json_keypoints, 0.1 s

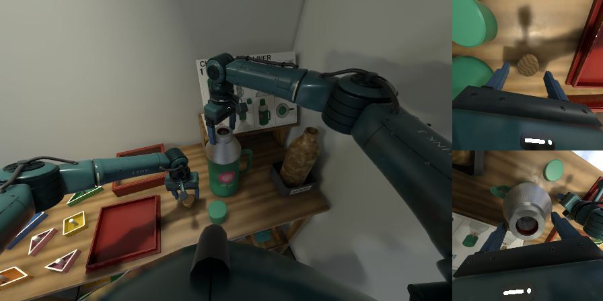R 563 -23 310, -1 -1 -100, -74 67 0, 92. L 475 126 73, -1 -1 -100, 0 100 -1, 71. Base. Camera 111 -5 677, 71 -4 -71, -6 -100 0
{"right": {"points": [563.6, -21.7, 430.2, 604.6, -60.1, 310.2, 521.2, 15.0, 310.2]}, "left": {"points": [475.7, 127.8, 193.0, 475.0, 171.8, 72.5, 474.8, 81.1, 73.5]}, "base": [0.0, 0.0, 0.000]}

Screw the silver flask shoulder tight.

{"right": {"points": [563.1, -21.4, 430.2, 617.1, -37.0, 310.2, 508.6, -8.0, 310.2]}, "left": {"points": [475.8, 127.9, 193.5, 475.2, 171.8, 73.0, 475.0, 81.1, 74.1]}, "base": [-0.1, -0.1, 0.000]}
